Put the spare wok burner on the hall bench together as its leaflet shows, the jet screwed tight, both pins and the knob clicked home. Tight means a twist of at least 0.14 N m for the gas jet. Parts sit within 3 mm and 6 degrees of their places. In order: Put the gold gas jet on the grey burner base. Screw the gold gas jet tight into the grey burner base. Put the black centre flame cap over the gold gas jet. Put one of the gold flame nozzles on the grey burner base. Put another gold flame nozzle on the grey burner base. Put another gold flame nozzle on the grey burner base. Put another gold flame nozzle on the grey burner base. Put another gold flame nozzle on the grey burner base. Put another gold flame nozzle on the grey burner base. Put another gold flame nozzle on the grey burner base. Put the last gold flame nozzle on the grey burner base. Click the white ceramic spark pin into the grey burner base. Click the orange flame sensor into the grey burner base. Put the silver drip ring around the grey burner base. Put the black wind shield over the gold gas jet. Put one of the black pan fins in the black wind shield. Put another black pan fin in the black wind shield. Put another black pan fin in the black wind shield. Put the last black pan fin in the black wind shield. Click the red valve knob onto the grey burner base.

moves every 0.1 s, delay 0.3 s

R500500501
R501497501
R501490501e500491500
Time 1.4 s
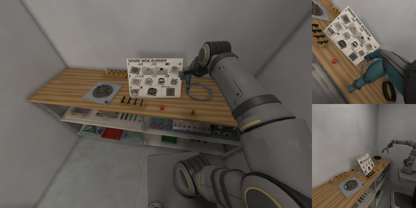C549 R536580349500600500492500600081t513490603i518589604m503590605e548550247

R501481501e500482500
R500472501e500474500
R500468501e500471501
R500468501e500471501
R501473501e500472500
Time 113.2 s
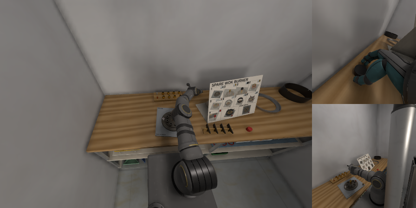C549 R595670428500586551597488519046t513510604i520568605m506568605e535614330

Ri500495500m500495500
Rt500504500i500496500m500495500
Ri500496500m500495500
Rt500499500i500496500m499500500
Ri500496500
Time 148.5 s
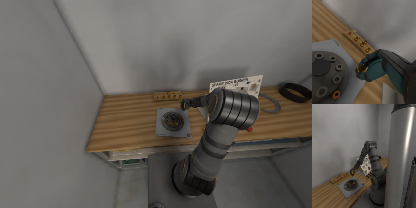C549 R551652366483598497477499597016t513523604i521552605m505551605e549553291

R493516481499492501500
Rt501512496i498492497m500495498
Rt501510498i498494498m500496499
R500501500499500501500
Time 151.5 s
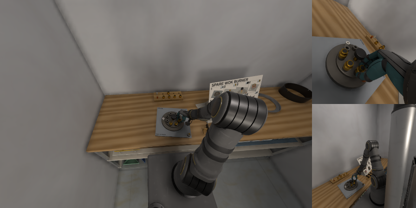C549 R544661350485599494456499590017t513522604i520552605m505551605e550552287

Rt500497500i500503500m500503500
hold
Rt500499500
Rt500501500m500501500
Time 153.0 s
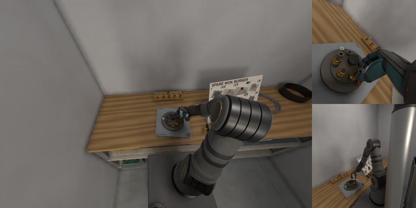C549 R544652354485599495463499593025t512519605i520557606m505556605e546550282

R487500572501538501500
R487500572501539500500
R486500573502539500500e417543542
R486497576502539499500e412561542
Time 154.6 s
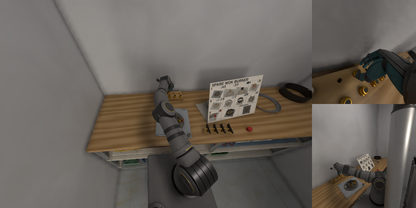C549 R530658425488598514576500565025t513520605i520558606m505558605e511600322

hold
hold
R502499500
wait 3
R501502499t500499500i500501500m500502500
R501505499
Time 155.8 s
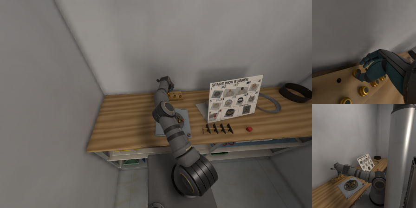C549 R531660425488598515576500565027t513520605i520559606m505559605e511600322

hold
R501501500
hold
R501501500
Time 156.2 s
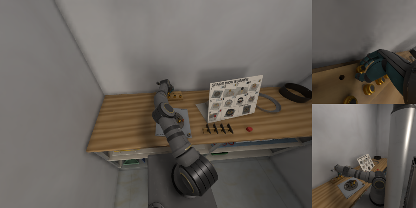C549 R531666425488598515576499565028t512519605i520559606m505560605e511603322

Rt500506500i500493500m500496501
hold
Ri500493499m500495500
Rt500500499i500495500m500494500
Ri500498500m500494500
Rm500495500
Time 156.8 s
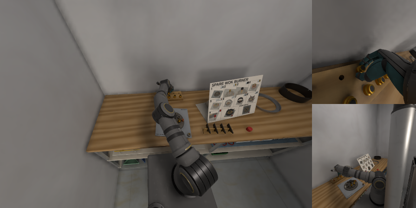C549 R531665425488598515576499565022t512522605i520554606m506558606e511604323

Ri499499499m500494500
Rt501504500i499495499m500498499
Rt501511498i499492498m499497498
Rt502516496i499491497m499495497
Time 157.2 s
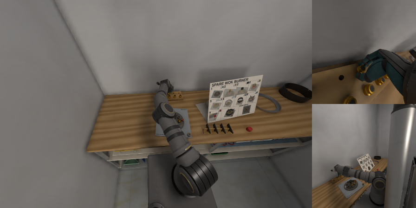C549 R531665425488598515576499565019t512521604i521552606m506553606e511604323

R500492500t502516496
R500475499500498501500t502516496i498491497m500494498
R500460494500490501500
R500454483500476501500t501511497i498493498m500496499
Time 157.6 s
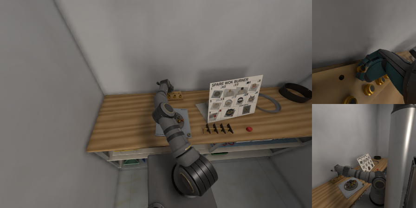C549 R531666425488598515576499565017t512522604i521550606m505551605e511604323

R499461471499465501500i498492498
R498473463499458500500t501512497m500495498
R496484459499455500500t501514496i498491497m500494497
R494491460500454500500t502515495i498490496
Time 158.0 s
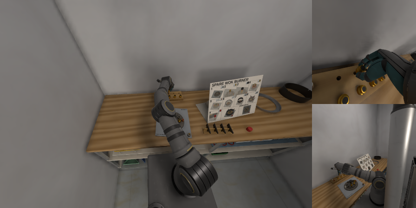C549 R531656423486598514569500572016t512523604i521551606m505552605e511594320

R494494462500454500500e559459483
R495495464501454500500t502516496e555473487
R496496466501454500500
R496497467501454501500
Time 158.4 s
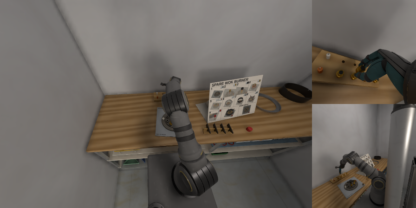C549 R530650411481598505529501596016t512522604i520551606m506551605e523571312

R497498468500454501500
R497498468500454502500
R497499468499454502500
R497499468499454501500
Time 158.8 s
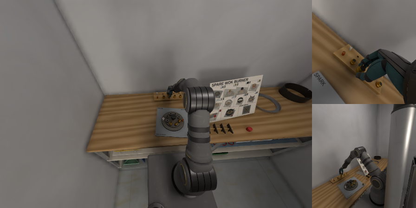C549 R528649399482598496479500598016t512522604i520550606m506551605e538564308

R498500468499454501500
R498500468499455501500
R498500468499455501500
R497500467499455501500
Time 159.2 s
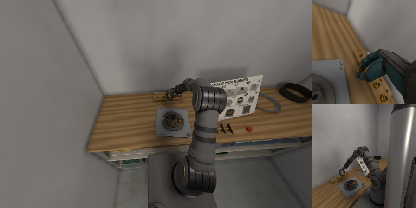C549 R526649388486598488433500575016t512522605i520550606m506551605e546565309

R497500466499454500500
R497500464499454500500
R497500463499454500500e492504505
R497500461498455500500
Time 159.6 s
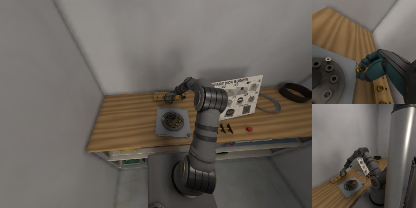C549 R525648378494598483406500533016t512522605i520550606m506551605e548567311

R496503458498455500500
R496507455498455500500
R496514459499458500500
R498522468499465499500
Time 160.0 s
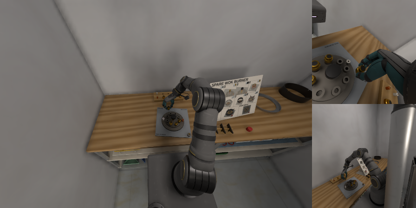C549 R524648366503598483402500483016t512522605i520550606m506551605e546568312

R499523480499475499500
R500517490499485499500
Rt502514496i499492498m499496499
Rt502512497i499494499m499497500
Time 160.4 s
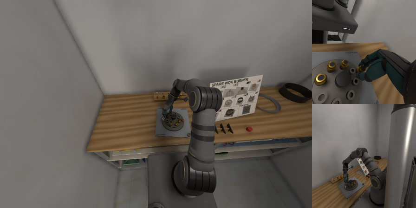C549 R523652353511598486420500440016t512522605i520550606m506551605e543567311

Ri499493498
Rm500496499
Rm500496498
hold
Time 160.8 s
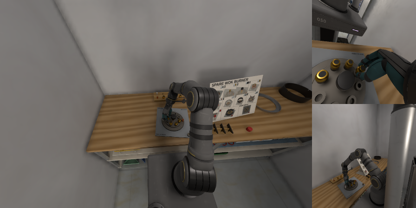C549 R523657350514598486429500430017t512523604i521551606m505552605e542568313

hold
hold
hold
R499500500500500502500
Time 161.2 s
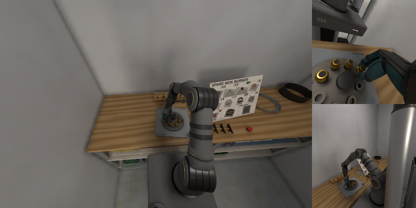C549 R523657350514598486429500430016t512523604i521551606m505552606e542569313

R499500499499500503500
R499501499
R500503500
R501505500
R501508500
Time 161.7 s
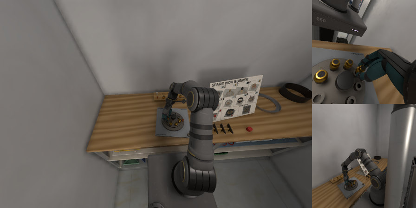C549 R522657350512598486429498430016t512523604i521551606m505552605e542569313

R501509500
R500509500
R500507500
hold
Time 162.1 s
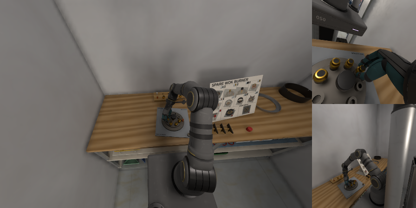C549 R522659350511598485429498430016t512523604i521551606m505552605e543570314

hold
hold
Rt501509498i498494498m500497499
Rt500503500i499498500m500499500
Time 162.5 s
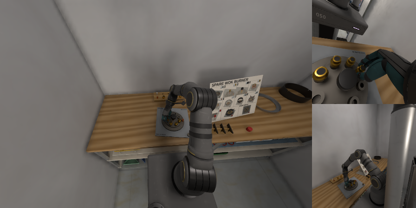C549 R522661350511598485429498430016t512523604i521551606m505552605e543571315

Rt500499500i500501500m500501500
Rt500499500i500501500m500501500
Rt500498500i500502500m500502500
Rt500498500i500502500m500503500
Rt500496500i500504500m500504500
Rt501498500i500505500m500504500
Rt501501500i500505499
Ri499503499
Ri499501499
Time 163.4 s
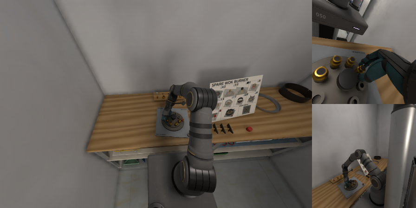C549 R522661350511598485429498430024t512519605i521554606m505555606e543571315

Rt500501500
R501497501
R501483501500501500500
R503469504501503500500
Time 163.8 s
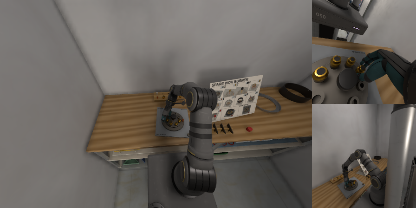C549 R522661350511598485429498430027t512520605i520559605m505558606e543571315

R510462518501513501500
R519465534502524501500
R526476547502534502500
R530487552503539501500
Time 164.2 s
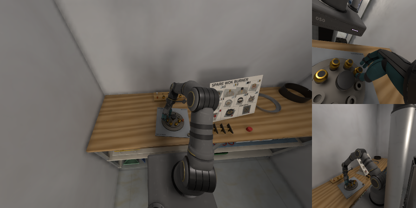C549 R523655351511598486427498431026t512520605i520559605m505558606e543569313

R530496551504541501500
R528499549504542501500
R527500547504543500500
R525500546504544500500
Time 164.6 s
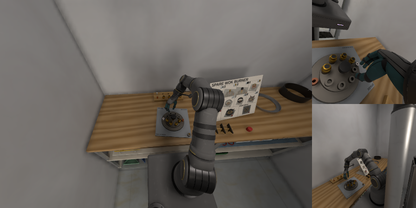C549 R530647365504599485408498461026t512520605i520559605m505558606e547570313

R525500545505544499500
R525501544505544499500
R525501544505543498500
R525501545504543498500
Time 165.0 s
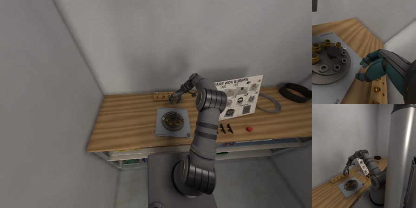C549 R538647380498599489400499508026t512520605i520559605m505558606e553573315

R525502547504543497500
R526504549503543497500
R526512550503542496500
R525521548503540496500
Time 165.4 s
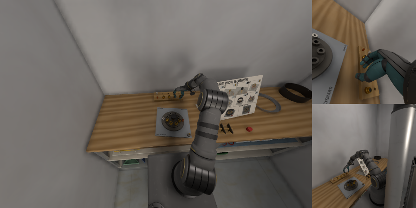C549 R546647395496600495415500553026t512520605i520559605m505558606e554574315

R519529536503532497500
R512532522502523497500e489517512
R505524510501514498500
R502514504
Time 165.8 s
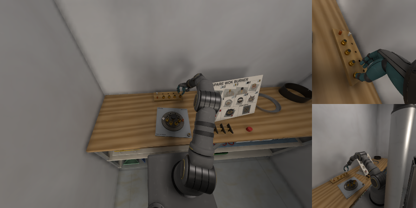C549 R554652411498600498448501585026t512520605i520559605m505558606e552578319

hold
hold
R500500500501500500500
hold
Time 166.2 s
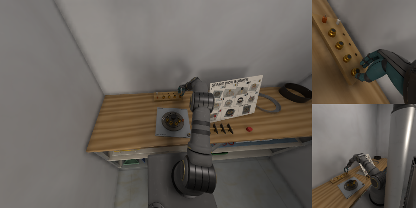C549 R556659414500600499462501592026t512520605i520559605m505558606e550583322

hold
hold
R500502499t500499500i500501500m500502500
R500506499
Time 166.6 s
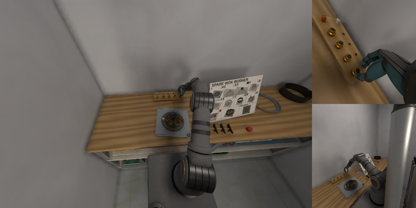C549 R556659415500600500462500593026t512520605i520559605m505558606e550583322

R500516500
R500524500
R500521500
R500513500
hold
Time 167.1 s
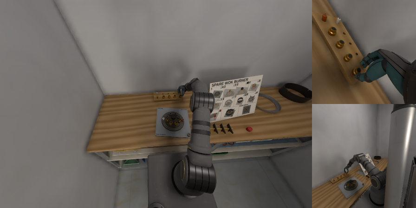C549 R556661414500600500462500593028t512519605i520559605m505560606e550583322

hold
hold
Rt500506500i500495500m500494500
hold
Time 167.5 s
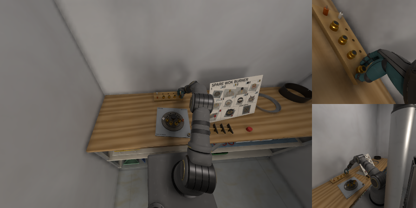C549 R556666415500600500462500593028t512519605i520559605m505560606e551586323

Rt500506500i500495500m500494500
Rt500506500i500495500m500494500
Rt500507499i500495500m500494499
Rt501504499i500499500m500499499
Rt501510497i499498499m500497498
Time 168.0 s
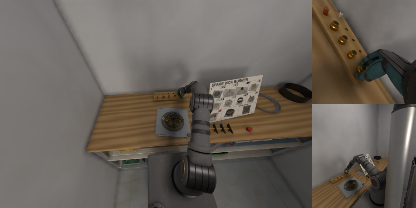C549 R556666415500600500462500593021t512522605i520555605m505555606e551586323

Rt502516495i499495498m500495497
Rt502518495i499493498m500493497
hold
R500493500500499500500t501516495m500492497
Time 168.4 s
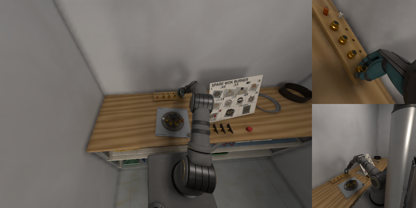C549 R556666415500600500462500593018t513523605i520553605m505553605e551586323

R500479499500498500500i499492497
R498466490500495500500m499492497
R494460472500490500500
R491465455500484500500
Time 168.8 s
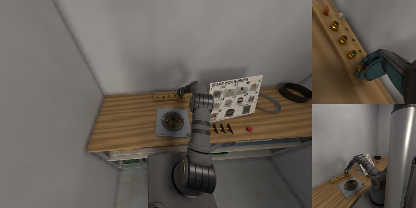C549 R556665414500600500462500592016t513525605i520553606m506553605e551586323

R488476441500479500500
R487487434500476500500
R486495430499474500500
R485498429499473500500
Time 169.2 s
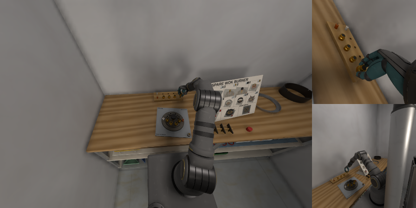C549 R554654406500600500451500587016t513525605i521553605m505553605e551576317

R485499429499473501500e500474468
R486500429499474501500
R486501431499477501500
R488507441499481500500
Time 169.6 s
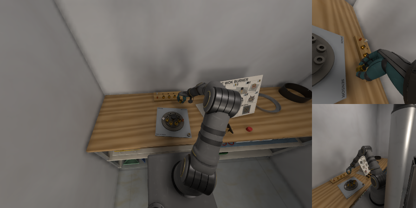C549 R550652384501600501429500571016t513525605i521553605m505553605e553563305

R491514456499486500500
R495517473499491500500
hold
R499506495
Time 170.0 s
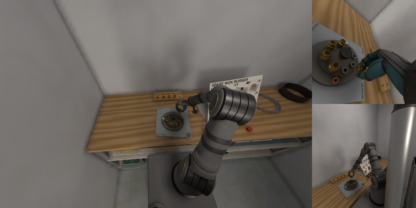C549 R546653363500600501414500551016t513525605i521553605m505553605e553556296

hold
hold
hold
R501500501500500501500
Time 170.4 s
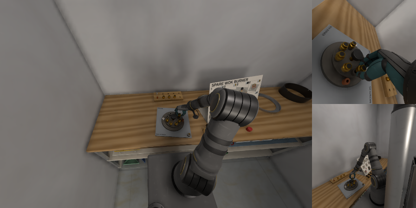C549 R545657358500600500411500546016t513525605i521553605m505553605e553556295

R502501501
R502502501
R502503500500500501500
R501505500
R500508500
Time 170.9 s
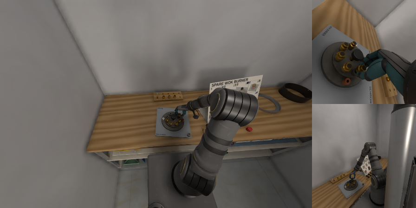C549 R545657358499600500411499546016t513525605i521553605m505553605e553556295

R500510500
R500510500
R500507500
hold
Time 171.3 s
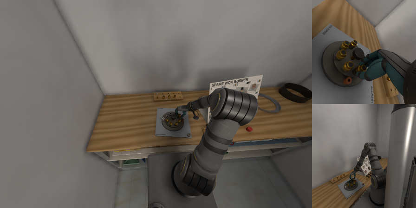C549 R545659358499600500411499546016t513525605i521553605m505553605e554557296

hold
hold
Rt501512497i498494498m500494498
Rt500504499i499498499m500498499
